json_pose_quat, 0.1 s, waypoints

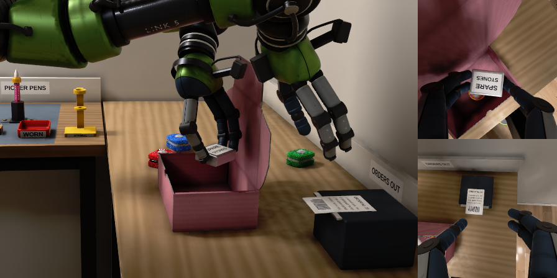R 569 -246 196, 44 7 -89, 14 -99 -1, 71, tips 0 -45 146, 12 44 147, -12 44 147. L 475 -47 118, 23 -21 -95, -69 -72 -1, 52, tips 0 34 145, 12 -35 146, -12 -35 146. Base. Camera 275 -1004 410, 19 94 -27, 98 -18 4
{"right": {"position": [0.569, -0.246, 0.196], "rotation": [0.020, -0.971, -0.069, -0.229], "gripper": 0.071, "thumb": [0.000, -0.045, 0.146], "index": [0.012, 0.044, 0.147], "middle": [-0.012, 0.044, 0.147]}, "left": {"position": [0.475, -0.047, 0.118], "rotation": [0.057, 0.916, -0.369, 0.150], "gripper": 0.052, "thumb": [0.000, 0.034, 0.145], "index": [0.012, -0.035, 0.146], "middle": [-0.012, -0.035, 0.146]}, "base": [0.000, 0.000, 0.000]}

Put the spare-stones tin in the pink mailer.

{"right": {"position": [0.568, -0.245, 0.196], "gripper": 0.072}, "left": {"position": [0.478, -0.045, 0.063], "rotation": [0.055, 0.917, -0.364, 0.156], "gripper": 0.038, "thumb": [0.000, 0.024, 0.143], "index": [0.012, -0.025, 0.145], "middle": [-0.012, -0.027, 0.145]}, "base": [-0.001, 0.000, 0.000]}
